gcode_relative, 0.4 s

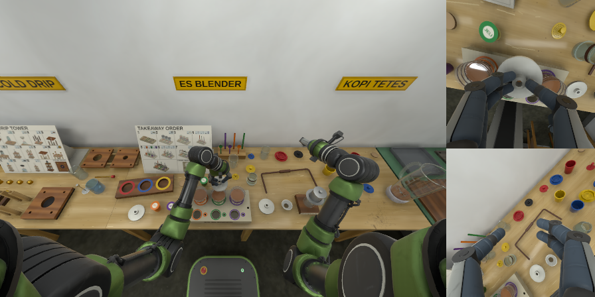R 526 -366 364, 63 -25 -74, -60 -76 -25, 52, tips 0 -35 145, 12 34 146, -12 34 146. L 485 14 158, -2 0 -100, 13 -99 0, 16, tips 0 16 144, 12 -16 145, -12 -18 146. Base. Head 0 52. Camera 110 -2 896, 62 0 -79, 0 -100 0

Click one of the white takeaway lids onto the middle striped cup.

T1 G91 G1 X-0.3 Y0.3 Z0.2
T2 G91 G1 X-20.8 Y1.9 Z-3.1 A0.4 B-1.0 C-1.3 S0.9
T2 M100 (index) 0.0 1.2 0.2
